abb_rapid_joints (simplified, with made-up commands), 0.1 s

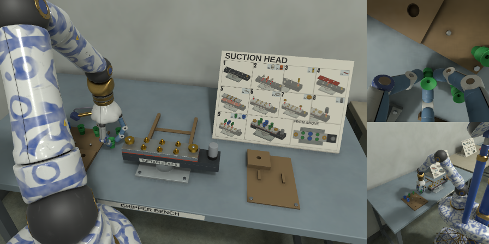R joints -26 29 -27 113 19 42 -3, 480 29 887, 0 0 -100, 99 -17 0, 19, tips 0 -16 147, 15 9 146, -16 9 146. Torso joints 518. Base. Camera -243 -196 1494, 81 -1 -59, 0 -100 1
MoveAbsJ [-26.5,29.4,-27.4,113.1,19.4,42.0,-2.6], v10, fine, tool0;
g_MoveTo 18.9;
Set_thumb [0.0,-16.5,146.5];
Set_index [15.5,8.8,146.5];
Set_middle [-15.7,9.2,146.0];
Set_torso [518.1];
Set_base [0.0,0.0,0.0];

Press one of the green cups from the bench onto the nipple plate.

MoveAbsJ [-27.2,27.4,-28.4,112.7,17.9,44.3,-1.6], v80, fine, tool0;
g_MoveTo 2.9;
Set_thumb [0.0,-3.7,139.9];
Set_index [-0.2,0.2,136.9];
Set_middle [-0.8,0.7,137.6];
